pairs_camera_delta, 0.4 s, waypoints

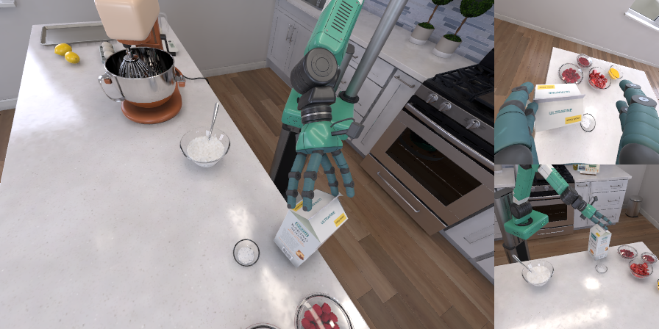R 154 65 452, 9 100 1, -80 8 -60, 126, tips 18 -74 147, 18 74 147, -18 74 147, -18 -74 147. Camera 652, 9 -63 -77

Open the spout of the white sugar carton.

position x=+14 y=+0 z=+10 rotation rx=-0.1 ry=+0.3 rz=+0.4 index index_x=+0 index_y=+0 index_z=+0 middle middle_x=+0 middle_y=+0 middle_z=+0
